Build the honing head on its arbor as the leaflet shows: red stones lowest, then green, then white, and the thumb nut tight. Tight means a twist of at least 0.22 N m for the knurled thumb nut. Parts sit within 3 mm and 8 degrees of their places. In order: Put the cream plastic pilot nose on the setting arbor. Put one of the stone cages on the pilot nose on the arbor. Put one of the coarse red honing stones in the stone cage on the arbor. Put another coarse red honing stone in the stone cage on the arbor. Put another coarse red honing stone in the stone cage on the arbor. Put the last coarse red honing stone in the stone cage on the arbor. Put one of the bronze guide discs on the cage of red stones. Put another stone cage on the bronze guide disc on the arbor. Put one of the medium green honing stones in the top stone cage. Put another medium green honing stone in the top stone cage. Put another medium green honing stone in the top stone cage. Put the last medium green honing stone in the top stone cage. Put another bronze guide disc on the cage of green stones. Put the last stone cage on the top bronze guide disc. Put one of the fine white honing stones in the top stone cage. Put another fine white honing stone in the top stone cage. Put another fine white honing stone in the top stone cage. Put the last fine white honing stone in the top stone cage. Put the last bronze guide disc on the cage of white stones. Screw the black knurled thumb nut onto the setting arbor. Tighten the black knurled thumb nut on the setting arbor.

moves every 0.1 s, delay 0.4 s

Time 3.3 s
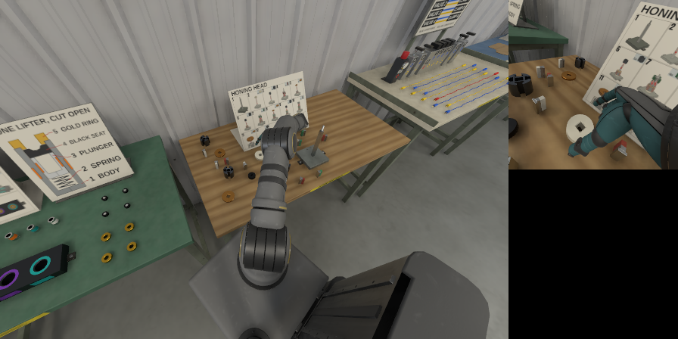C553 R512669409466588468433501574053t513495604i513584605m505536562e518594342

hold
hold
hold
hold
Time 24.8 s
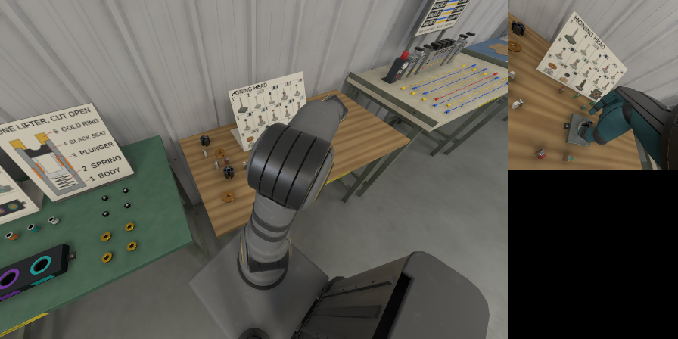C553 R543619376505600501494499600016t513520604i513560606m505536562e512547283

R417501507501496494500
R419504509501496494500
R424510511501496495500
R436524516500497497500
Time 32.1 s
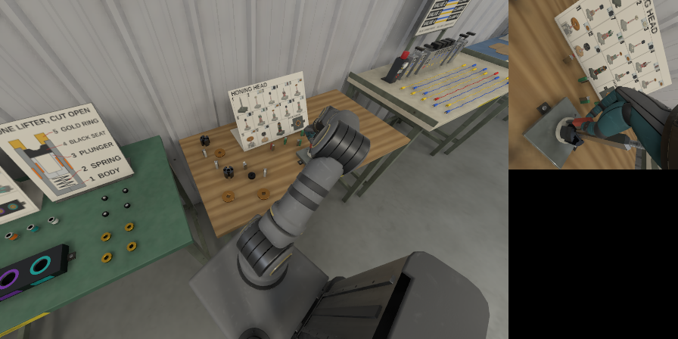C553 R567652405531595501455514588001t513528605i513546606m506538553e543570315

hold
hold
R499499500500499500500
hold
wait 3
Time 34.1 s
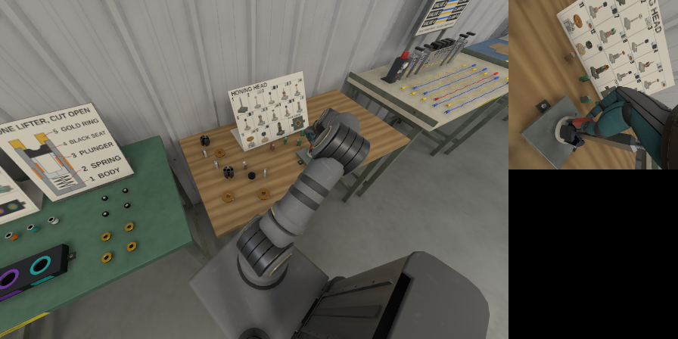C553 R568654405532595502453514587001t513528605i513546606m506538553e545572316

R500501498506500503500
R502503495508500504500
R503504494510500505500
hold
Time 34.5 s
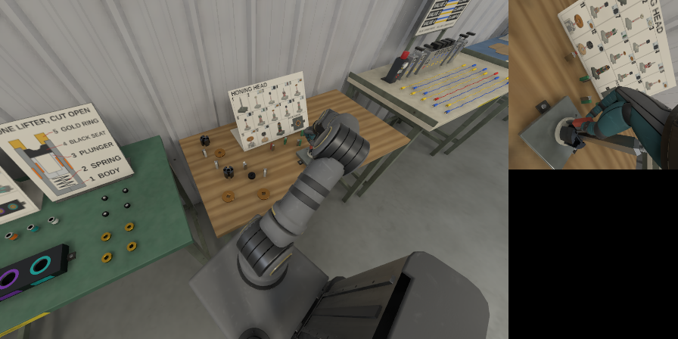C553 R567655406531595503452513587001t513528605i513546606m506538553e545573317

R501501498
R499500500501500501500
hold
hold
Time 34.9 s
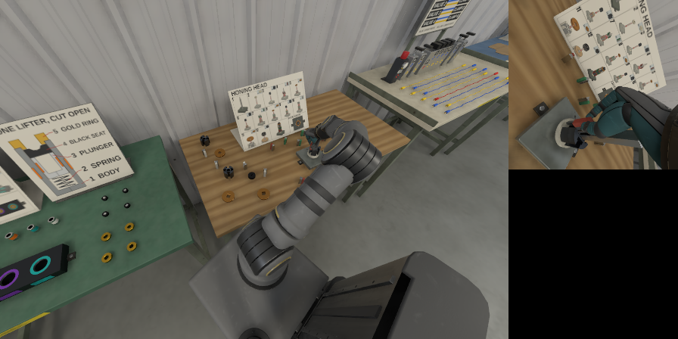C553 R568656405527596512452503588001t513528605i513546606m506538553e549573312

R500506500499500502500t500506498
R500512500499500503500t500505498i501493497m500500501
R499512500499500503500i501494498
R498507499t500505499i501495498m500500502
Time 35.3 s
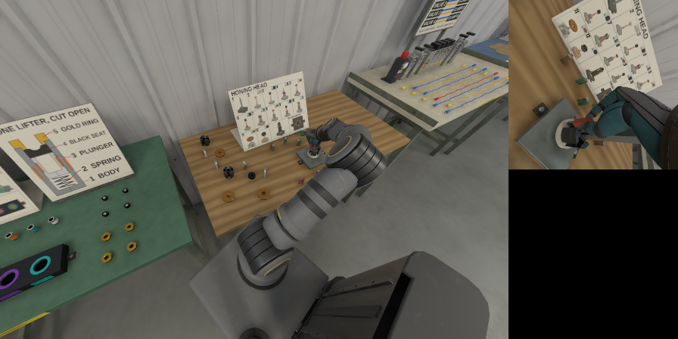C553 R568657405525596513452500588001t513528605i513546606m506538553e551574311

R498506499t500504499m500499502
R499509500m500499502
R499513500i501496499m500499502
R499513500
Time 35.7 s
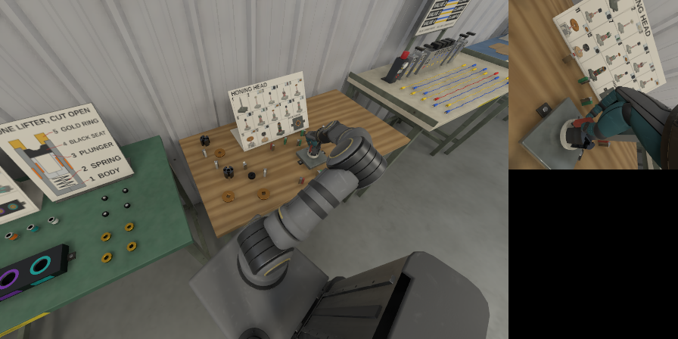C553 R568660405522597513452500588002t513528604i514546606m506538554e553576311

R499509500m500500502
Rt501503499
hold
hold
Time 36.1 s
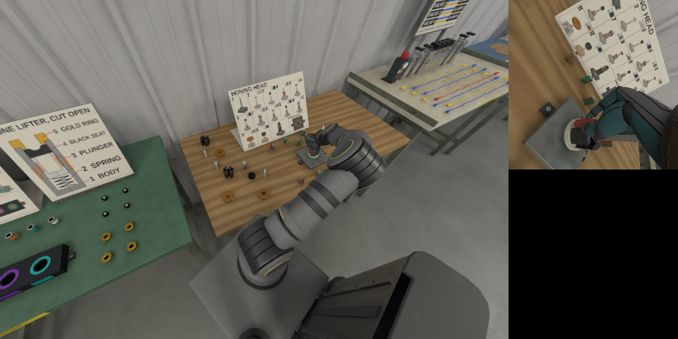C553 R568663404522597512452500588002t512527605i514547606m506536557e554578312

Ri500497499
R499500500t500501500i500499500
Rt500499500i500501500
Ri500501500
R499499500t500498500i500502500
R499498500t500497500i500503500
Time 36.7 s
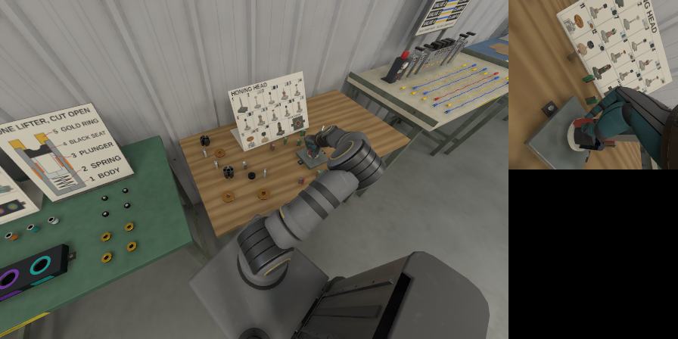C553 R568665404522597513452500588002t512527604i514547606m506537558e554579312

R497494499t500494500i499507500
R495489497499501500500t500492500i499511500m500500502
R491481492496503502500t501495500
R488478487492506504500t501498500m500500503
R489480479485512509500i500502499
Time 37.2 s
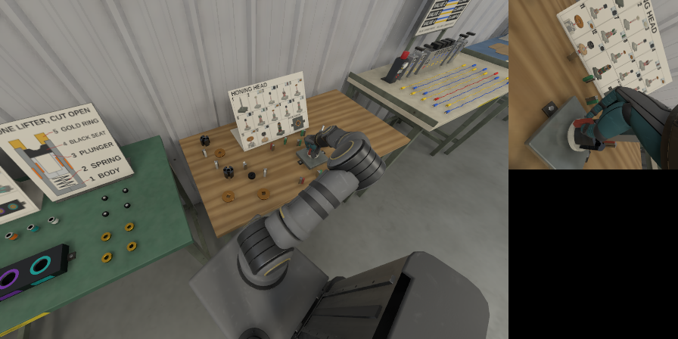C553 R568665404522597513452500588006t512524605i514549606m506537558e554579312

R492487473478518514500
R499493467475523521500m500500501
R503497464476526526500
R505500461483528531500
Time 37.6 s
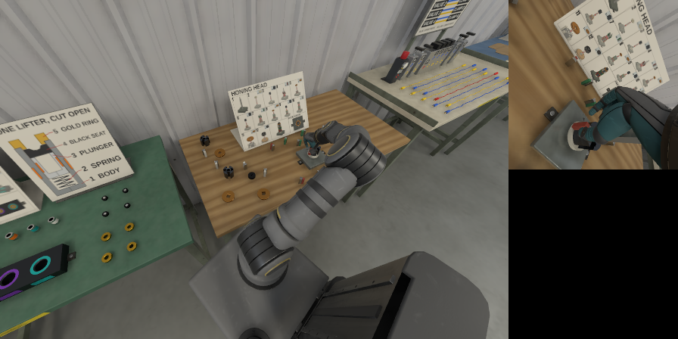C553 R565659401520598506456503590017t512519605i513559606m506536561e551574311

R506503458492529534500
R506509456504531535500
R505516456513531533500e536510443
R501525461518528528500e538519439
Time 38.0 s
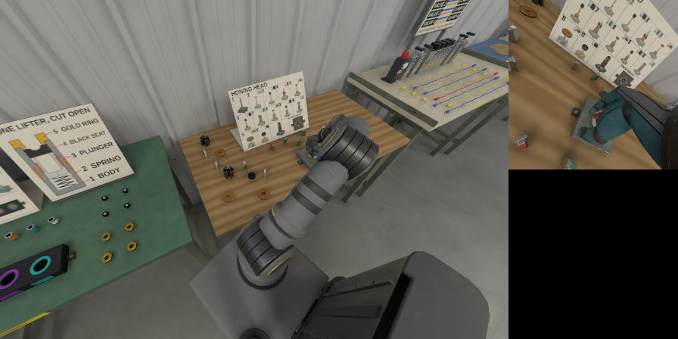C553 R564656389492597477478521595016t513519605i513559605m506536562e546570312

R496529469518524522500e535528442
R492526481513516514500
R491520491508509508500
R493511498
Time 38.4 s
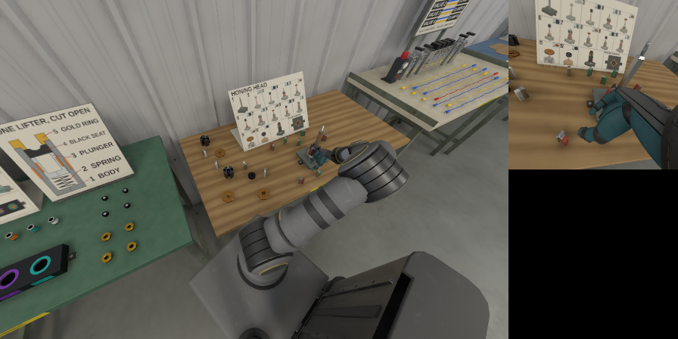C553 R564660374448585493507513599016t513519605i513559605m506536562e554571300

R496505500501501501500
hold
hold
hold
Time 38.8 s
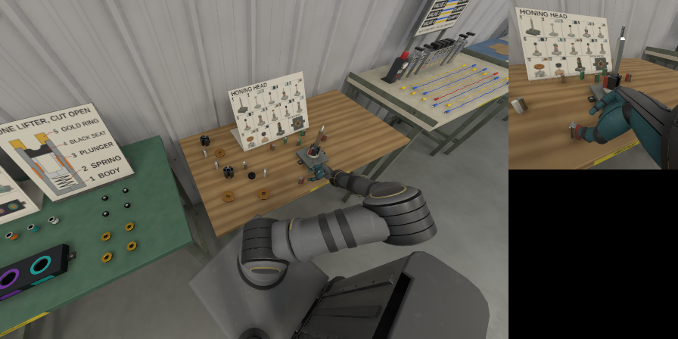C553 R562668368436575516524500597016t513519605i513559605m506536562e564579285

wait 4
R494504501
R490509502
R489515502
R492517502
R496516501
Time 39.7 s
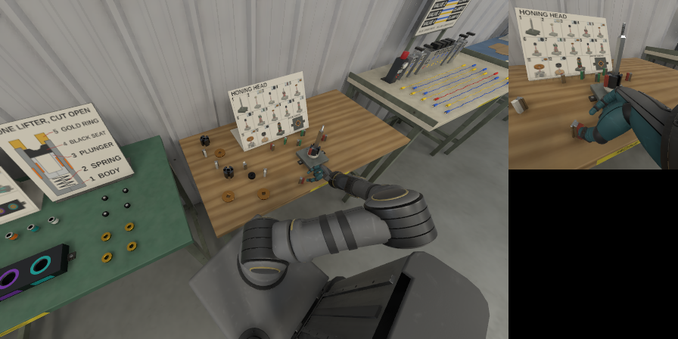C553 R561669368435574516525500597016t513519605i513559605m506536562e565581284

R498511501
R499506500
hold
hold
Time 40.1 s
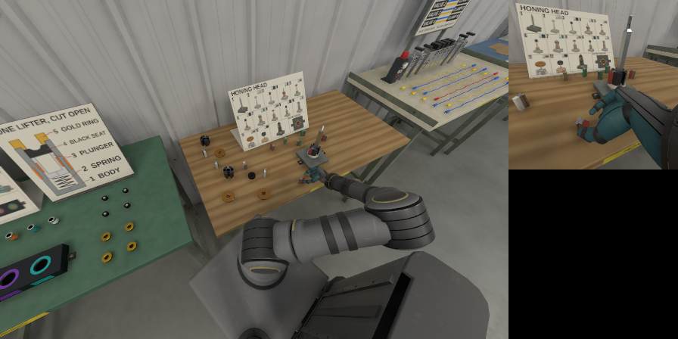C553 R558673369435574516525500597016t513519605i513559605m506536562e566584284

hold
Rt500503500i500499500
Rt500505500i500496500
Rt500505500
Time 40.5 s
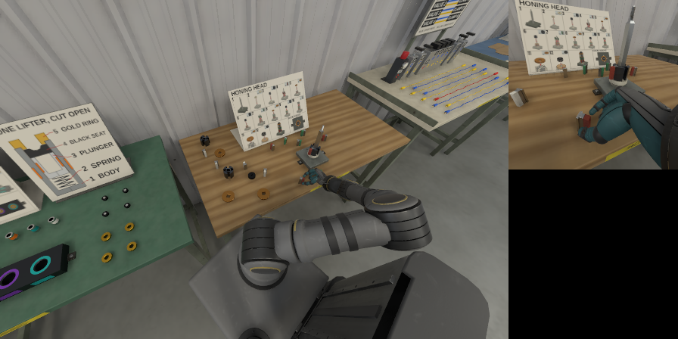C553 R558676369435574516525500597016t513519605i513559605m506536562e567586284

Rt500505500i500496500
Rt500504500i500496500
Rt500504500
Rt500504500i500496500
Rt500505500i500496500
Rt500505500i500496500
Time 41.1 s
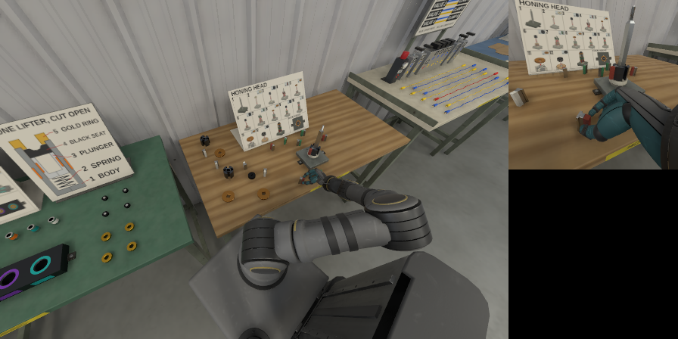C553 R558676369435574516525500597010t513524605i513556605m506536562e567586284

Rt500505500i501496500
Rt500501500i500499500
Rt500504498i501496498m500500499
Rt501507497i501493497m500500497
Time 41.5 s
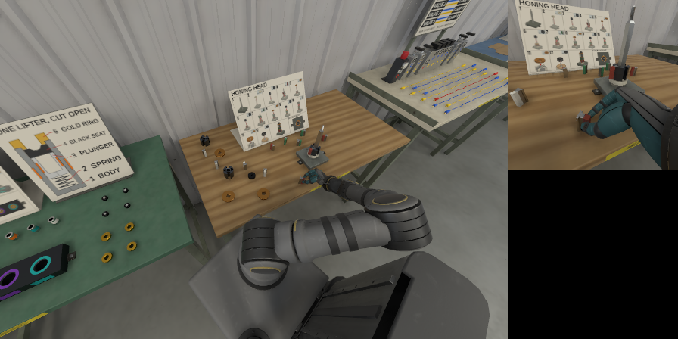C553 R558676369435574516525500597003t513529605i513552605m506536562e567586284

hold
Rt501508498m500500497
Rm500500497
hold
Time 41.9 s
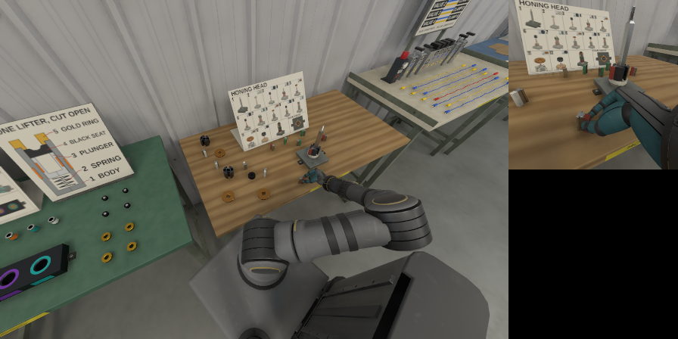C553 R558676369435574516525500597000t513530605i513550605m506536562e567586284

Rm500500497
R500498501
R500493501
R501485502499501500500m500500498
R504471507496504502500
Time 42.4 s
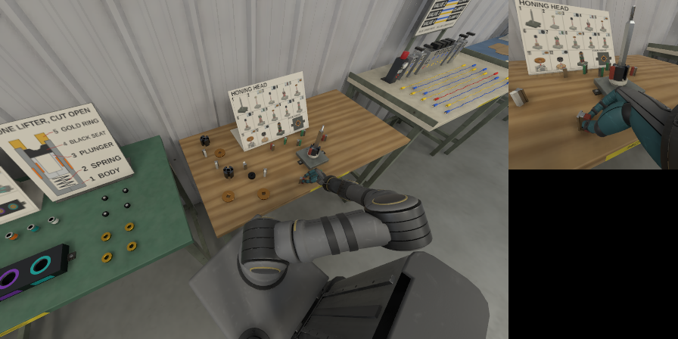C553 R558676369435574516525500597000t513531605i513550605m506537557e567586284

R509460513491508504500
R518456524485514508500
R526458534481521510500
R533466543485529511500
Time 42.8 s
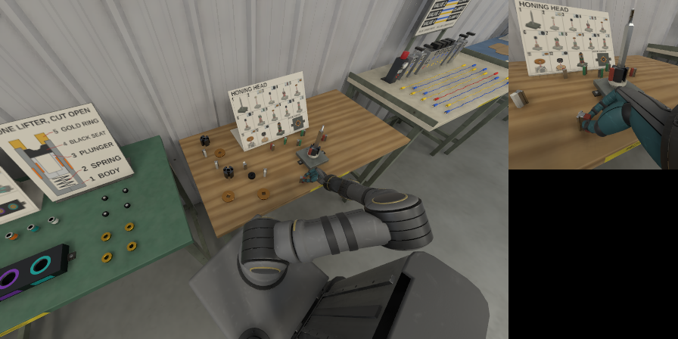C553 R558674369435574516525500597000t513532605i513550605m506537555e567584284

R536474546491536508500
R535480546500542501500
R532484544506543494500
R523492536508537491500
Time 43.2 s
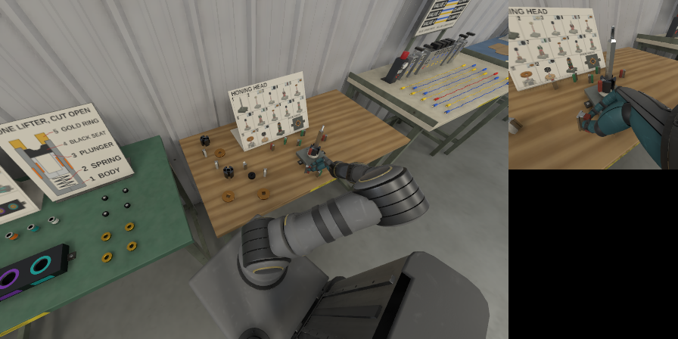C553 R564660376432572515538517591000t513532605i513550605m506537554e558573293

R513501527506527492500
R505508517503515495500
R500509510501507497500
R499507505
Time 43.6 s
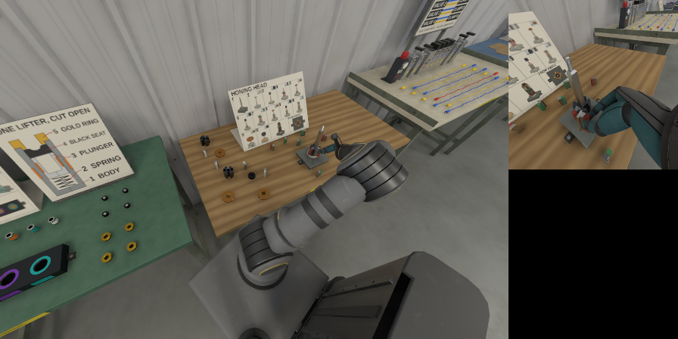C553 R576652392441570541573523565000t513532605i513550605m506537554e553569300

hold
hold
hold
hold
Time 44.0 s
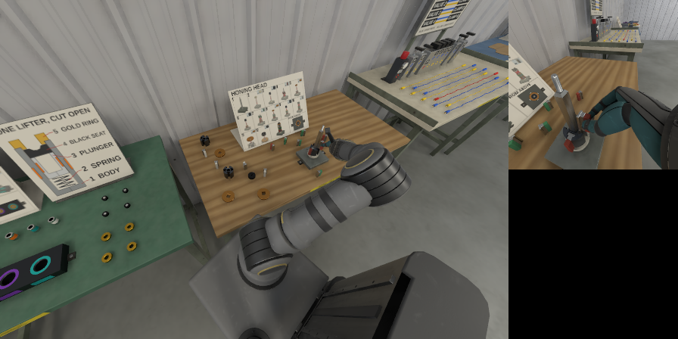C553 R580653400458571557587515546000t513532605i513550605m506537554e556573299

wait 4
R498502500500499501500
R497504500500498503500
R497505500
R499504501
R501503502
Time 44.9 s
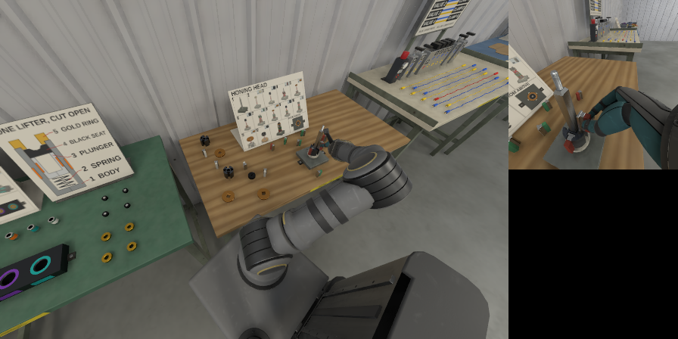C553 R580654401459571558588514546000t513532605i513550605m506537554e557574299

R502502502501500499500
R500503501502500497500
R497502499503500494500
R495503498504500492500
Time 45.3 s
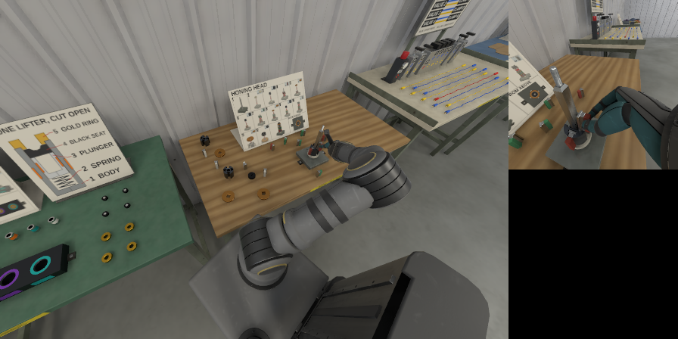C553 R579656401456569557587516547000t513532605i513550605m506537554e558575300

R494502498506500490500
R496500498
hold
R498499500501500499500
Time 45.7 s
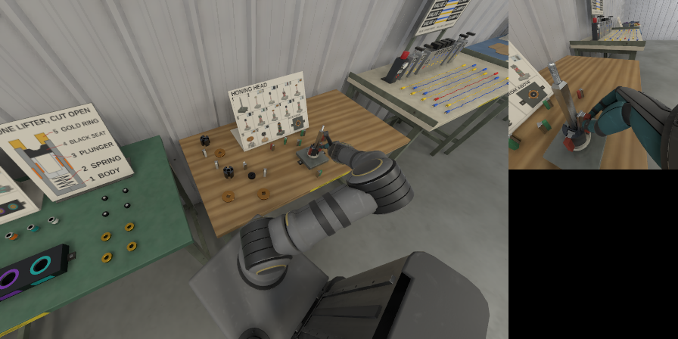C553 R580657401458570558587513548000t513532605i513550605m506537554e561578297

hold
hold
R499506501
R499512501
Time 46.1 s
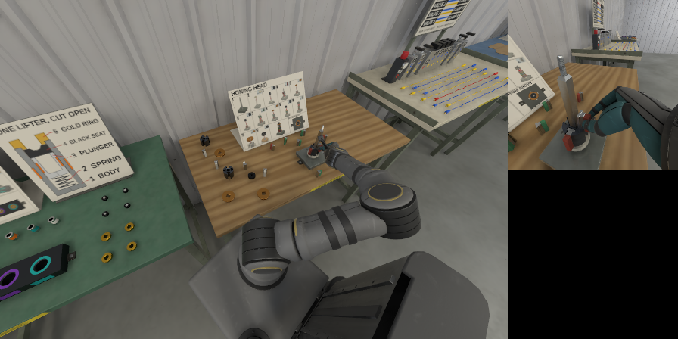C553 R579657400464570561588503548000t513532605i513550605m506537554e567586290

R499518501499500500500
R500518500
R500516500499500499500
R499512500
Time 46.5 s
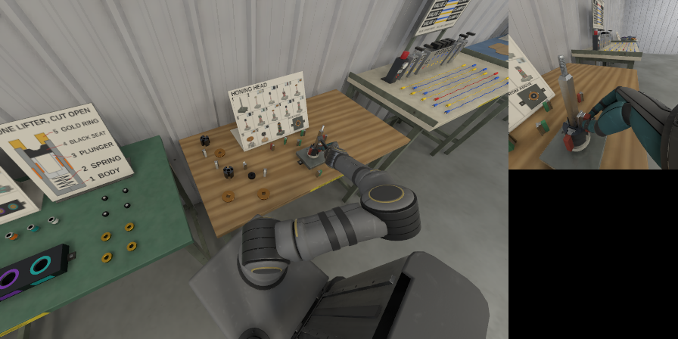C553 R579658400464570562588503548000t513532605i513550605m506537554e567587289

hold
hold
R499500501
hold
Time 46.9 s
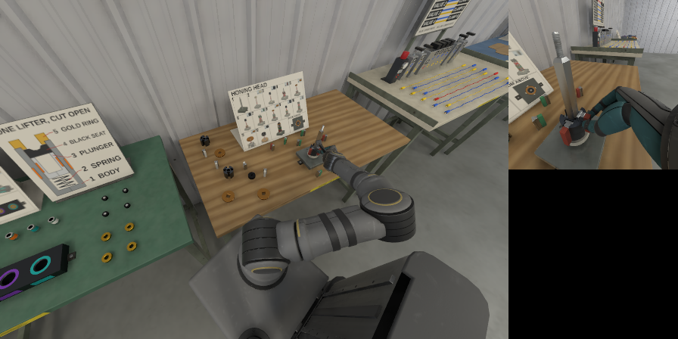C553 R579664400464571561588503548000t513532605i513550605m506537554e569592290

hold
hold
R499500500t501505498i501495499m500501499
Rt500502500i500498500m500501500
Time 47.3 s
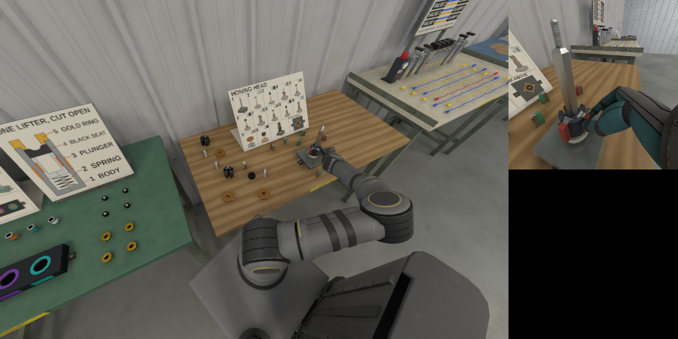C553 R579666400465571561588503548000t513532605i513550605m506537554e570594290

Rt500499500i500501500m500499500
Rt500499500m500499501
Rt500498500i500502500
R500499500t500498500i500503500
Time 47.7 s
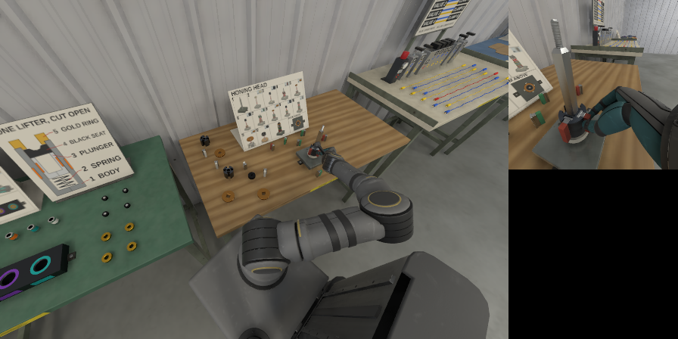C553 R579666401465571561588503548000t513532604i513550605m506537554e570594290

R501495499t500493500i500506500m500500501
R501488496t500490500i500508500m500499503
R500475491499500501500i500505500m500500505
R498462487499499502500m499500505
R491448487498498503500m499501505
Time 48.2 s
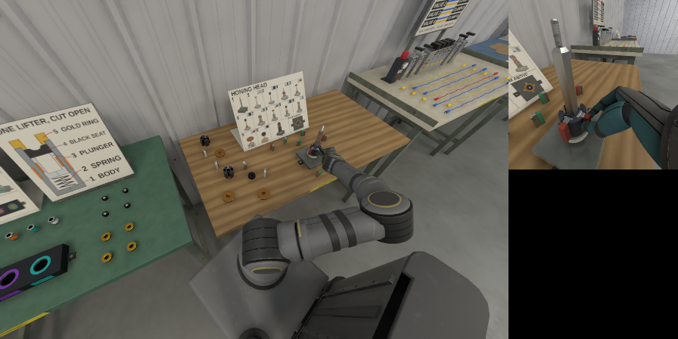C553 R579666400465571561588503548003t513529605i513552605m506536554e570594290

R480440489497497505500i499501500
R471434492496497507500
R465432495495496507500
R460432498494496507500
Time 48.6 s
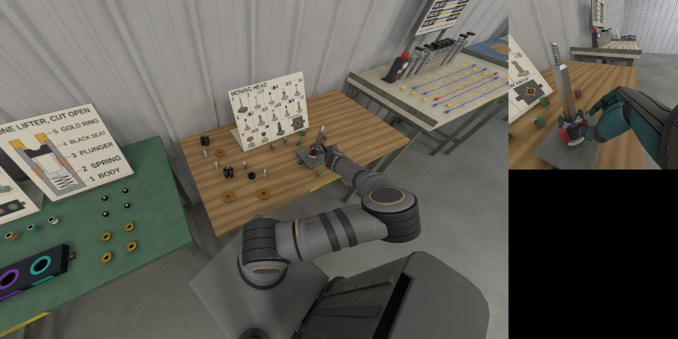C553 R579659398464571561588504548015t513520605i513559605m506536559e567586288

R454437502491495506500
R444453509484493503500
R437471517478492498500
R434488528475493490500
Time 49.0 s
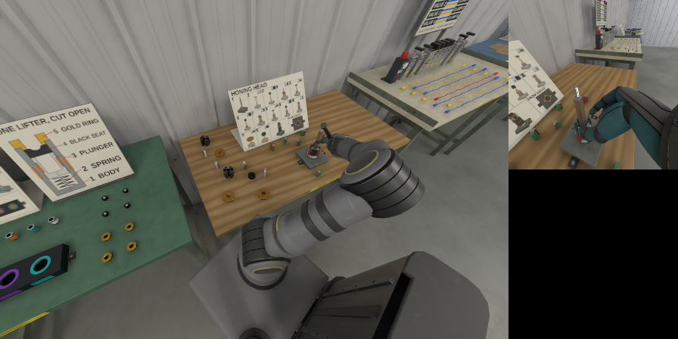C553 R571638394457571556585512551016t513519605i513560605m505537562e546560292

R437500536477494482500
R446517540480496477500
R457533540483496476500
R468552538486497477500e487530556
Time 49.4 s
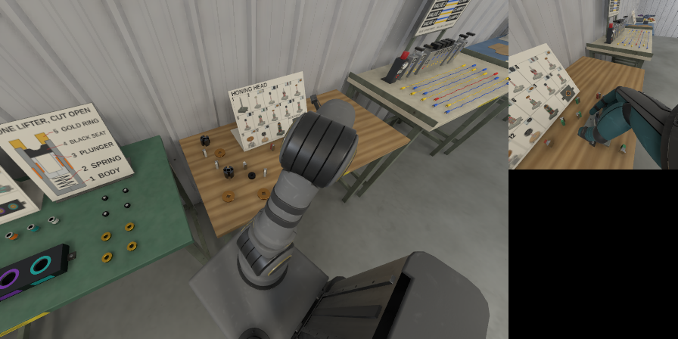C553 R553620396450576541580524555016t513519605i513560605m505537562e522550297

R475564534487497479500
R479572532488497480500
R481573530488497481500
R484571526490497482500
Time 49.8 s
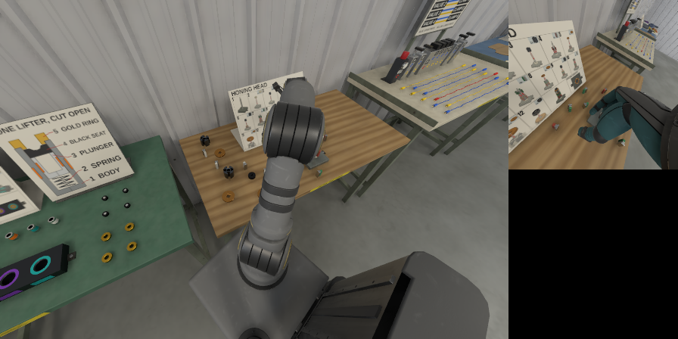C553 R534625407468593516582519554016t513519605i513560605m505537562e516554310

R487565520492497485500
R492551512495498490500
R496535506497499495500
R499519502
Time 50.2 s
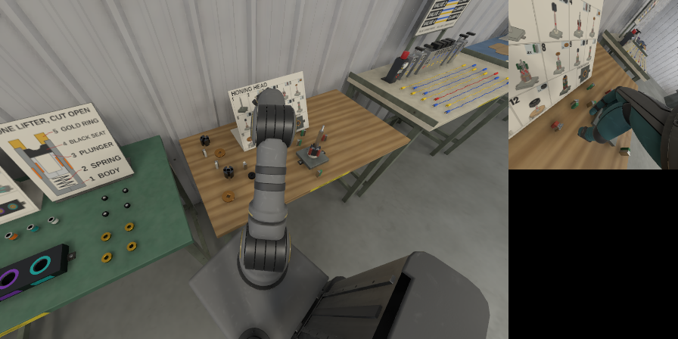C553 R527648418491600500583507555016t513519605i513560605m505537562e510569329

hold
hold
hold
hold
